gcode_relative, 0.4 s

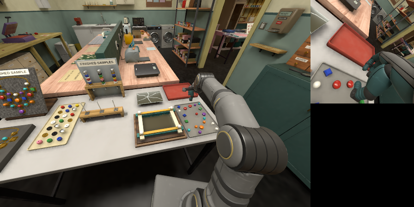R 579 26 106, 0 0 -100, 100 2 0, 18, tips 14 18 91, 14 60 91, 5 37 62. Base. Head 8 42. Camera 39 170 528, 73 10 -68, 14 -99 0

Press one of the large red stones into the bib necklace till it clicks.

G91 G1 X-1.2 Y3.9 Z-59.8 A0.0 B0.1 C-1.4 S18.4
